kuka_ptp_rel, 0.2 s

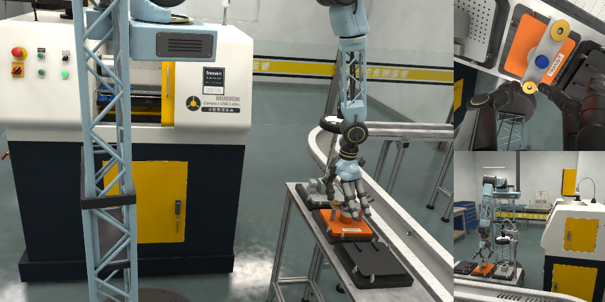R joints 2 82 -6 85 24 13 56, 703 -66 108, 1 0 -100, 15 -99 0, 33, tips 0 -29 176, 30 119 162, 0 27 178, -30 119 162. Torso joints 941. Base. Camera -124 -1000 799, 34 84 -42, 94 -33 9

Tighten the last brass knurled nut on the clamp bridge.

PTP_REL {A1 -0.09, A2 -0.04, A3 -0.16, A4 0.10, A5 0.59, A6 0.00, A7 0.73}
GRIP(25.2)
SET_thumb({thumb_x 0.0, thumb_y 1.8, thumb_z 0.0})
